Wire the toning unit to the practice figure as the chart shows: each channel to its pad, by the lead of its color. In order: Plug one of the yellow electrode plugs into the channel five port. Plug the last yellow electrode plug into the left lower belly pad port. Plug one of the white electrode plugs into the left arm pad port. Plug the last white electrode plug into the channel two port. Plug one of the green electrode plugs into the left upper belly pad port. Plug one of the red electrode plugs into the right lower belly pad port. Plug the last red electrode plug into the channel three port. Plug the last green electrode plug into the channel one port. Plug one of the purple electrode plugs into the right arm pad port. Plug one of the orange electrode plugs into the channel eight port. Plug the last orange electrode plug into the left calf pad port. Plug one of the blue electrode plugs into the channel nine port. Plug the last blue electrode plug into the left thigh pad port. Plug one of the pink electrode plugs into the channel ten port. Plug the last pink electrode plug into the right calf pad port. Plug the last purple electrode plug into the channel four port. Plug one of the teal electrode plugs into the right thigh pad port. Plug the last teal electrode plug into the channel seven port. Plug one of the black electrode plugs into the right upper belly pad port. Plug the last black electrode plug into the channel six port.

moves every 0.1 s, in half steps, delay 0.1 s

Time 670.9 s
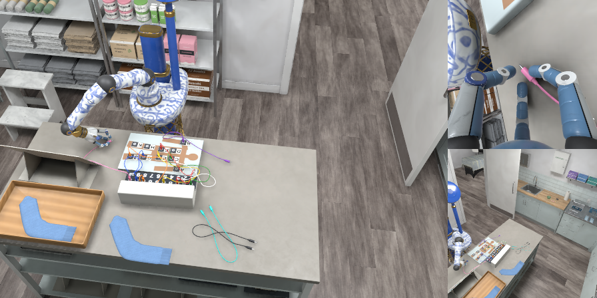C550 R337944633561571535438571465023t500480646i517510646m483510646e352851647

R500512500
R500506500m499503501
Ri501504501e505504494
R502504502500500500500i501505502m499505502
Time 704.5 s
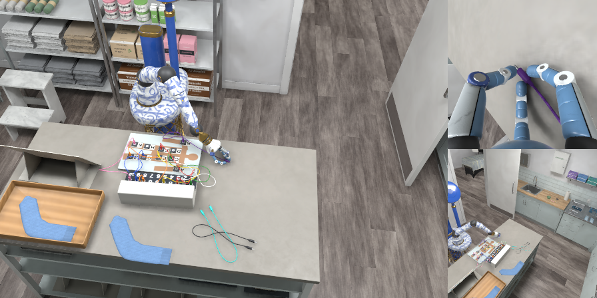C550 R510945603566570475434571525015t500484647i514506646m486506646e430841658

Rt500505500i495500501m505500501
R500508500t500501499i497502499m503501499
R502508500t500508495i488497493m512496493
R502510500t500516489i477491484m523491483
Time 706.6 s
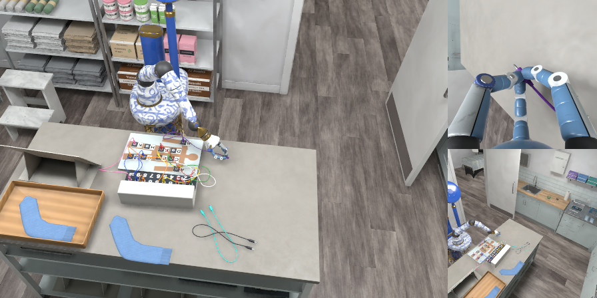C550 R508931602567568471442573537001t500494642i510501644m490501644e423831663

R481428492532548477500
R481432492534546477500
R481436492534544475500
R481440492534546475500
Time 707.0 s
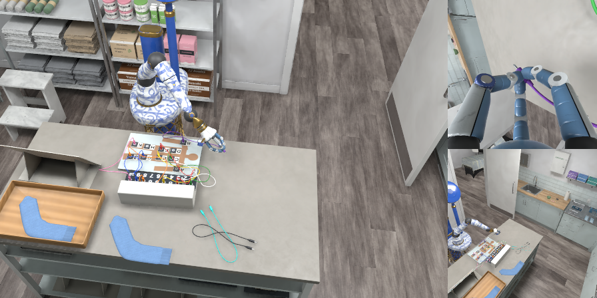C550 R503915599567564463475567570001t500494642i510501644m490501644e415824668

R483444491534544475500
R481446492532544473500
R477450488532544473500e480480526
R473454486534544473500
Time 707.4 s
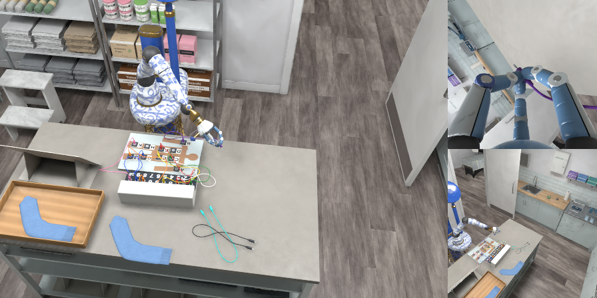C550 R499902597566560456515547587001t500494642i510501644m490501644e409819673

R471462484534544471500
R466468483534544471500
R462478481534544473500
R458486479534544473500
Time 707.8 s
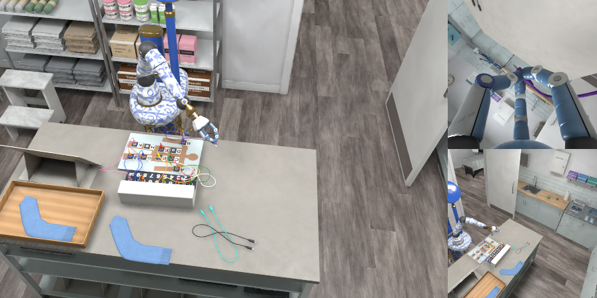C550 R492894594563558449552517584001t500494642i510501644m490501644e405816677

R460494479534544473500
R460498477534544473500e499496510
R460500477536542473500
R462502481536540469500
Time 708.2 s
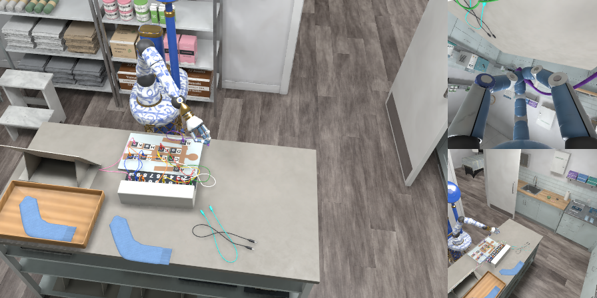C550 R482892588558559444577484562001t500494642i510501644m490501644e404815679

R466504481535538467500
R468506481533536465500
R468506481526536470500
R466504479516538479500
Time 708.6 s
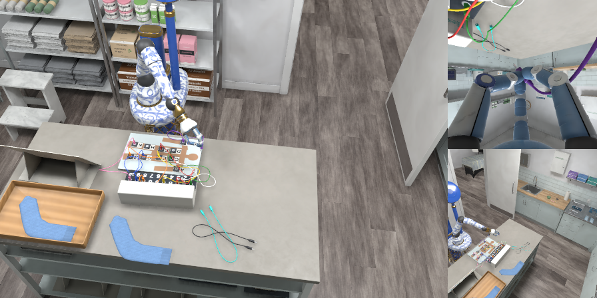C550 R475893584557559443582451530001t500494642i510501644m490501644e402815678

R464508477513542493500e490500495
R462508475514544503500t500516490i473489479m527489479e472504478
R455508470518548496500e482506479
R455508470519552484500e501506488
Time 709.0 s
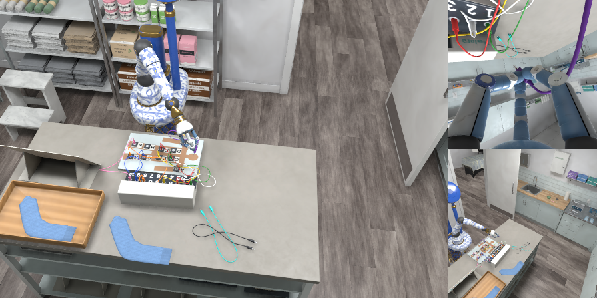C550 R466895578540563433583444497000t500495642i510501644m490501644e398815675

R457512469518552476500i472489479
R455512468516552473500m528488479
R451512466514552473500
R451512466512554473500
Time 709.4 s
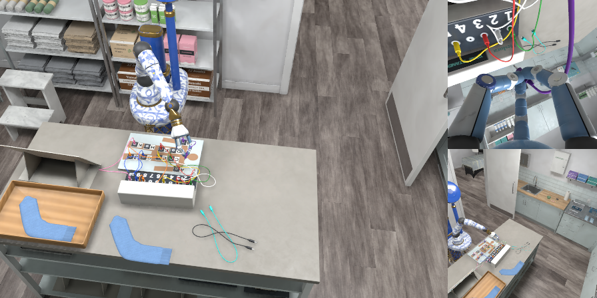C550 R455898571525566429561433459000t500495642i510501644m491502644e401817673

R451520464510554471500
R451528464508554473500
R451544466510554475500
R455566470510554477500
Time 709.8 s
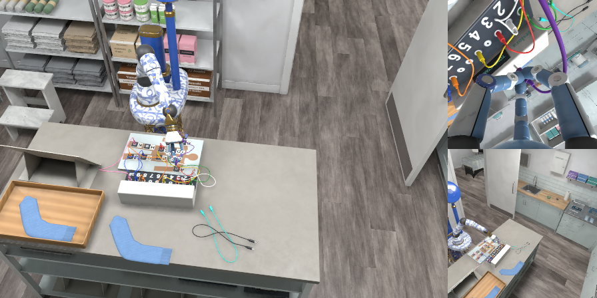C550 R443904563509568427523428435000t500495642i510501644m491502645e405820668

R468576477505536486500
R485574487502514496500e534530471
R494562499e524526476
R496548500e519520484
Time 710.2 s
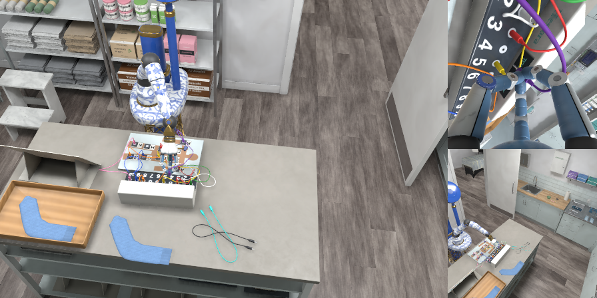C550 R437920559500571429501429429000t500495642i510501644m491502645e412827661

R500526502
R500508502
hold
R500500500
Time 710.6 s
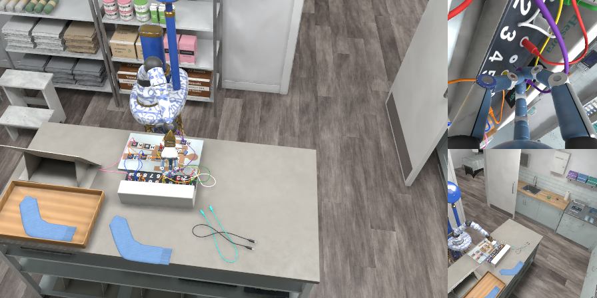C550 R437925559500571429502429429000t500495642i510501644m491502645e414829660

hold
R500502498500500498500
R502504496498502496500
R503506494498504496500
R503508494
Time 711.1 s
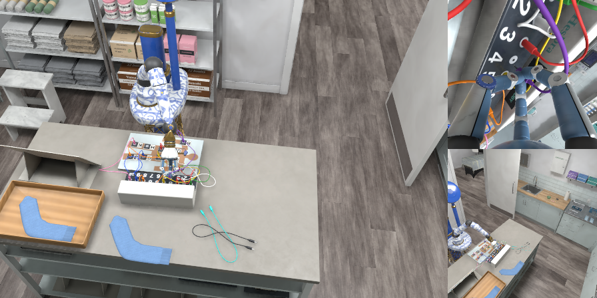C550 R438926558501570429500429430000t500495642i510501644m491502645e415830660

R500506496498502498500
R500504498
R500504500
hold
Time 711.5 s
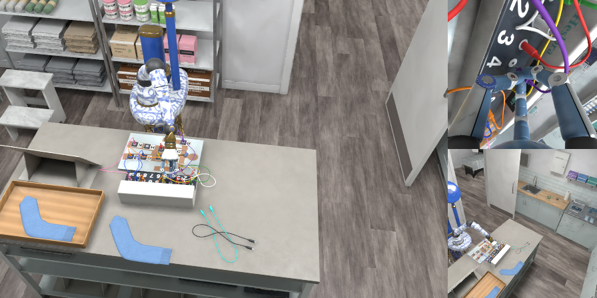C550 R438927557501569428498428431000t500495642i510501644m491502645e416831659

R500502500
hold
R500502500
hold
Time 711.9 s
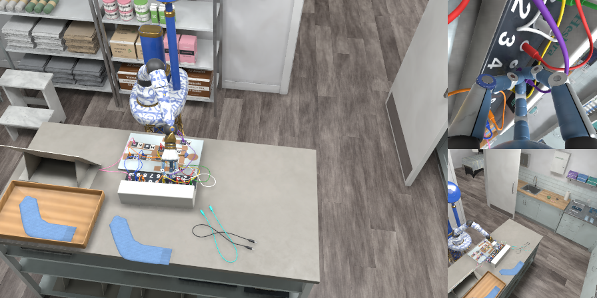C550 R438928557501569428498428431000t500495642i510501644m491502645e416831659

R500502500
hold
R500502500
hold
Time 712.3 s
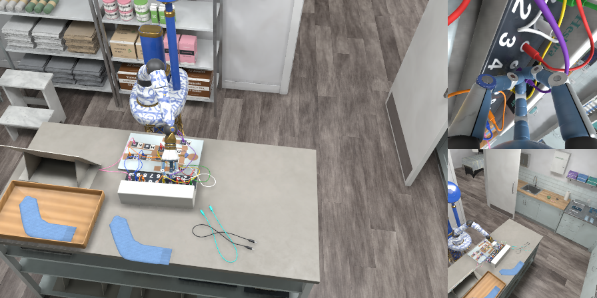C550 R438928557501569428498428431000t500495642i510501644m491502645e416831659

R500500500
hold
hold
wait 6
R500500500502500502500
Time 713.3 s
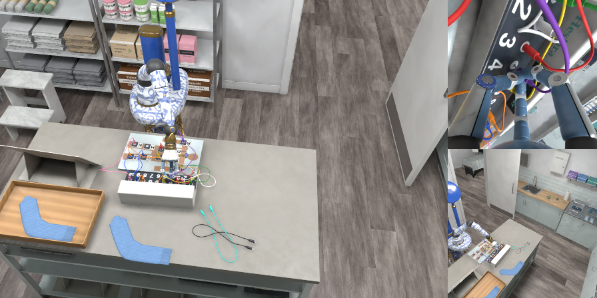C550 R438928557501569428498428431000t500495642i510501644m491502645e416831659

R500502500
R500502500500500500500
R498502500
R498502500
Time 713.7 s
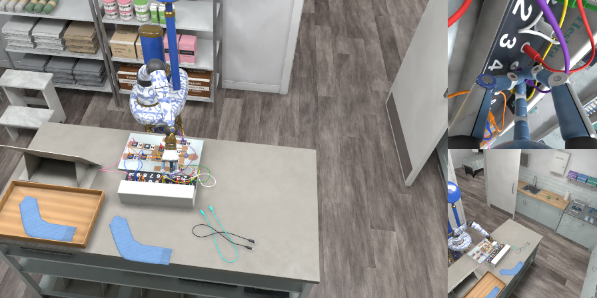C550 R438928557500570428499428430000t500495642i510501644m491502645e416831659

hold
R500504500
hold
R500500500
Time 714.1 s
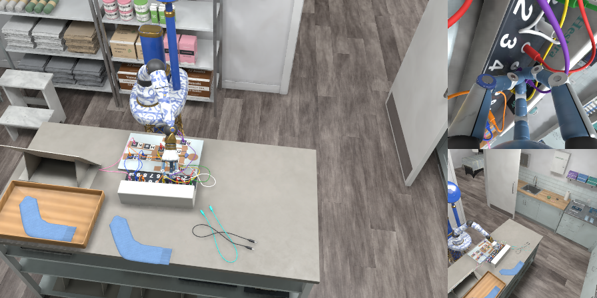C550 R438929557500570428499428430000t500496642i510501644m491502645e417831659

hold
hold
hold
hold
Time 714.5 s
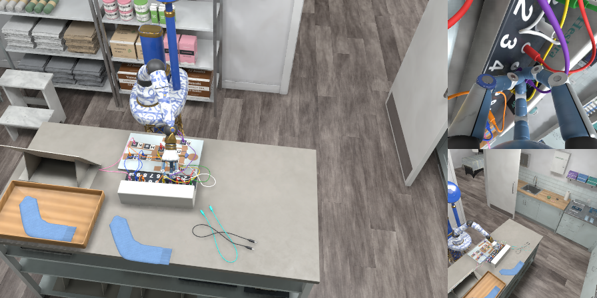C550 R438929557500570428499428430000t500496642i510501644m491502645e417831659

hold
Rt500516489i471488477m529487477
R498504500t500520485i467485471m533485471
R498510500
R500514500m533484470
R500516498i466485470
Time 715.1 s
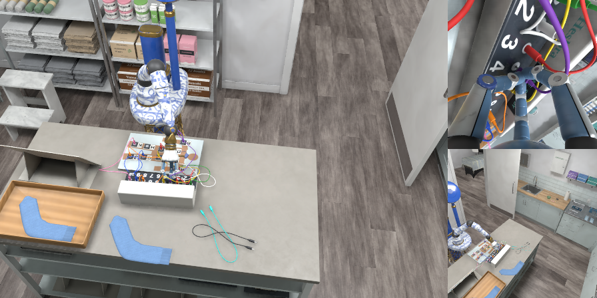C550 R438930557500569428499428431000t500497642i510502645m491502645e417832658

R498514500
R498516500
R498518500
R498520502
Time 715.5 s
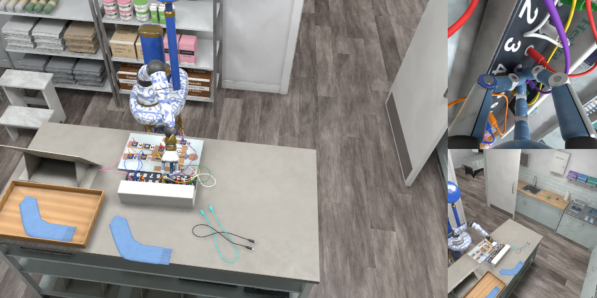C550 R438931557501569428498428431000t500498641i510503645m491503645e417832658

R498520502
R498518502i466484470
hold
Rt500517487
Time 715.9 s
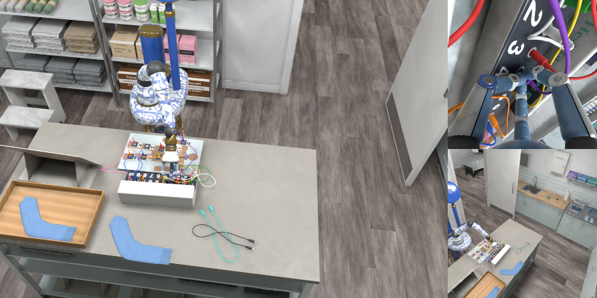C550 R438932558501569427498427431000t500499641i510503645m491503645e417833657

hold
hold
R500500498500500500500m533483470
hold
hold
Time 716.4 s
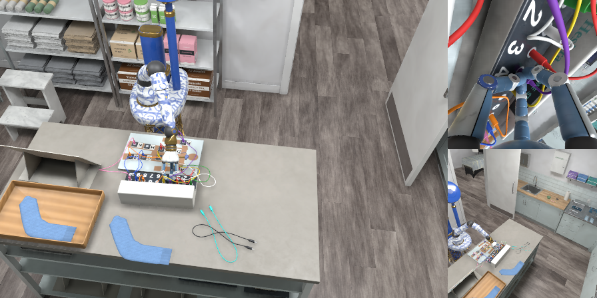C550 R438932557501568427498427432000t500498641i510502645m491503645e417833657

hold
R500500500
hold
hold
hold
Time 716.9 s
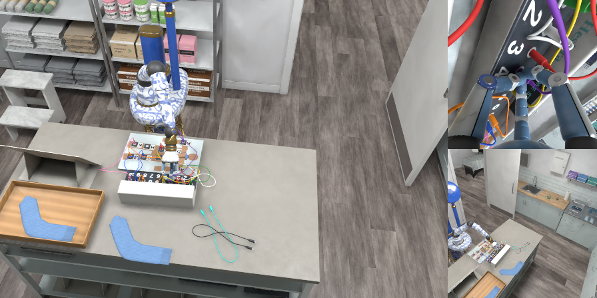C550 R438932557501569427498427431000t500498641i510502645m491503645e417833657

hold
Rt500513491i471487477m528486477
Rt500500499i485495492m514494492
Rt500489505i500504500m499503501
Rt500488505i503506502m496505502
Ri504507502m496506502
Rt500495502i504507502m496506502
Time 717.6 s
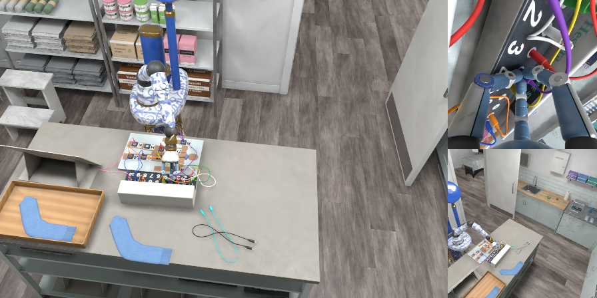C550 R438932558501569427498427431008t500489645i512505646m489505646e417833657

R498506500t500494502i503505501m496505501
R498510500502500500500t500492502m496505501
R498506502t500490503i503502500m495504501
R498498502t500488504m494504501
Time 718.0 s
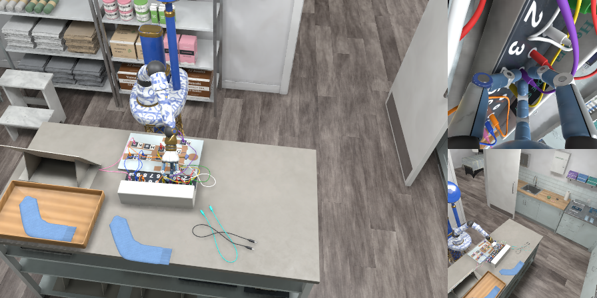C550 R438932558501569427498427431013t500490643i515510647m488509646e417833657

R499488506t500485505i504502500m492504502
R499480512t500485505i503501500m492504502
R500470522t500487503i501499500m493503501
R499460534t500491502m499499500
